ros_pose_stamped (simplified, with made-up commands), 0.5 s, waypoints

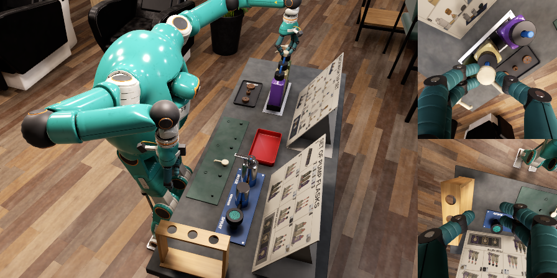R 269 -434 1092, 0 0 -100, -26 97 0, 36, tips 0 -27 145, 12 26 147, -12 26 147. L 462 451 1061, 2 2 -100, -71 -70 -3, 21, tips 0 19 145, 12 -19 146, -12 -18 146. Base. Camera 572 -1028 1866, -22 69 -69, 95 31 0
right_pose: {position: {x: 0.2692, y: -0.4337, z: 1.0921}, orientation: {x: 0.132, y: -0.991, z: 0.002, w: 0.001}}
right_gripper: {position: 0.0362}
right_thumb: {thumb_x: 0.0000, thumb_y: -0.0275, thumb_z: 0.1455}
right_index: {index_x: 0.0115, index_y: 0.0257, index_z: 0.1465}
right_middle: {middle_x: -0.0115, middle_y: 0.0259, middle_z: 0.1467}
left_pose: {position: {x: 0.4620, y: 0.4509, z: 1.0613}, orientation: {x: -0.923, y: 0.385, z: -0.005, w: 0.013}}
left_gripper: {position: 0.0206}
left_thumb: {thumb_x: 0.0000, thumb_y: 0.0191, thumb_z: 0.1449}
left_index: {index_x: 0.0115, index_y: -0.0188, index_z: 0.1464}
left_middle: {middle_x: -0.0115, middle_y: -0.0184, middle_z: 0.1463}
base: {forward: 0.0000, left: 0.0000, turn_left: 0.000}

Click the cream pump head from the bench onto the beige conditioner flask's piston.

right_pose: {position: {x: 0.2693, y: -0.4340, z: 1.0920}, orientation: {x: 0.132, y: -0.991, z: 0.002, w: 0.002}}
right_gripper: {position: 0.0359}
right_thumb: {thumb_x: 0.0000, thumb_y: -0.0273, thumb_z: 0.1455}
right_index: {index_x: 0.0115, index_y: 0.0258, index_z: 0.1465}
right_middle: {middle_x: -0.0115, middle_y: 0.0261, middle_z: 0.1466}
left_pose: {position: {x: 0.4622, y: 0.4511, z: 1.0551}, orientation: {x: -0.923, y: 0.385, z: -0.006, w: 0.012}}
left_gripper: {position: 0.0061}
left_thumb: {thumb_x: 0.0000, thumb_y: 0.0040, thumb_z: 0.1389}
left_index: {index_x: 0.0115, index_y: -0.0051, index_z: 0.1416}
left_middle: {middle_x: -0.0115, middle_y: -0.0065, middle_z: 0.1416}
base: {forward: -0.0001, left: -0.0001, turn_left: 0.000}
